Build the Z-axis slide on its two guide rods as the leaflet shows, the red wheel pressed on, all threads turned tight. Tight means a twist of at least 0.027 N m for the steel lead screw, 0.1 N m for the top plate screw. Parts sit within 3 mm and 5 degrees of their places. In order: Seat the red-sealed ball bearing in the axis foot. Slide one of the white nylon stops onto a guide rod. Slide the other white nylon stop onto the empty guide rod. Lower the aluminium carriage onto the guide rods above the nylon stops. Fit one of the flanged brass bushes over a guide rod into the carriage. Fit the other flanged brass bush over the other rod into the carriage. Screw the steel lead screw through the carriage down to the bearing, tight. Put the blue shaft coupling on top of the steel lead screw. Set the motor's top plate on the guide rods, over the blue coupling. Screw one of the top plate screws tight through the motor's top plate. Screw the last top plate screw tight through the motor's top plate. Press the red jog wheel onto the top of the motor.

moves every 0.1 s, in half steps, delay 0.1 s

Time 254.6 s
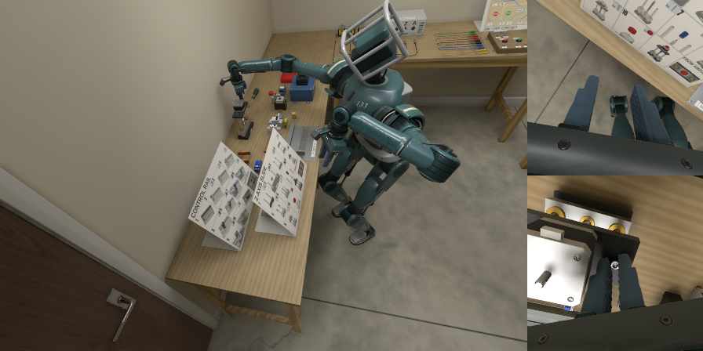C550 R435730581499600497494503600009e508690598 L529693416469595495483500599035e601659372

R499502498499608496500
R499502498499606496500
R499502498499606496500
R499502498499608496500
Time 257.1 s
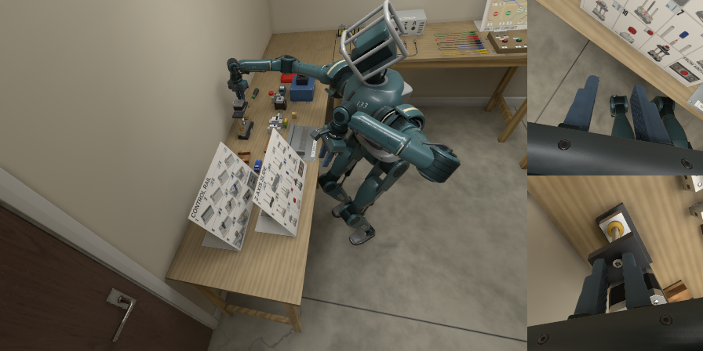C550 R436728582499600496595499469017e508690598 L529693416469595495483500599035e601659372

R500500500501396504500
R500500500501396504500
R500500500501396504500
R500500500499396504500
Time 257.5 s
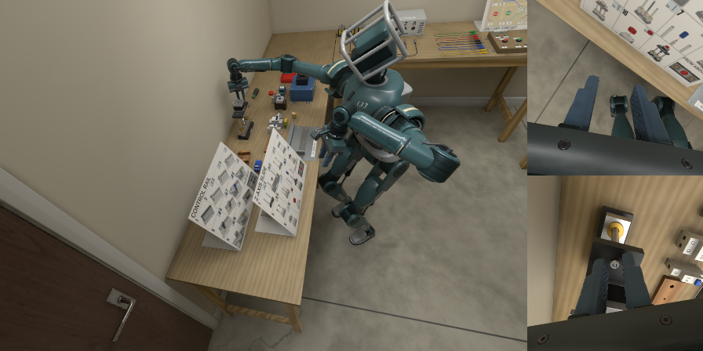C550 R436728582499600497590502545017e508690598 L529693416469595495483500599035e601659372

R500500500499396504500
R500500500501396504500
R500500500501396504500
R500500500501394504500
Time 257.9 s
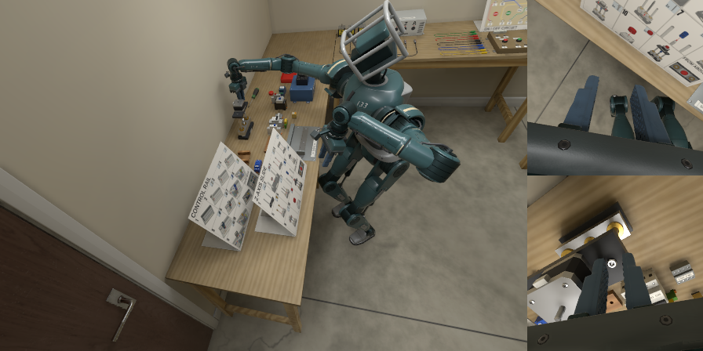C550 R436728582499600496533504594017e508690598 L529693416469595495483500599035e601659372

R500500500501394504500
R500500500501396504500
R500500500499396502500
R500500500499396502500
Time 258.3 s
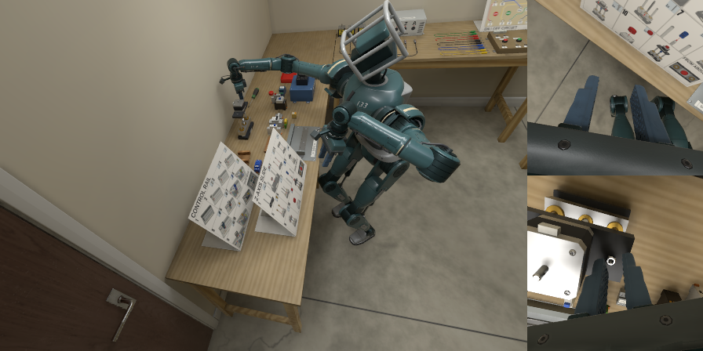C550 R436728582499600497457503590017e508690598 L529693416469595495483500599035e601659372

R500500500501396504500
R500500500501396504500
R500500500501396504500
R500500500499396504500
